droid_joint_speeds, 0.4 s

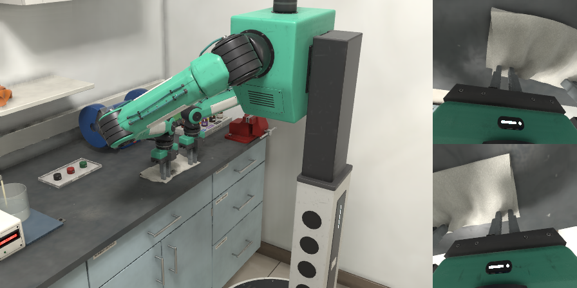R joints 42 31 -79 97 48 -80 73, 479 -112 16, 0 0 -100, -13 -99 0, 15. L joints 56 23 -96 92 57 -73 75, 489 55 18, 0 0 -100, 0 -100 0, 16. Torso joints 799. Base. Camera -520 1298 832, 49 -78 -39, -85 -53 1

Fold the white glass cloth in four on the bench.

[0.00, -0.01, 0.00, -0.01, 0.00, 0.01, 0.00, 0.86, 0.00, -0.01, -0.01, -0.02, 0.00, 0.02, 0.00, 0.85, -0.001, 0.000, 0.000, 0.000]
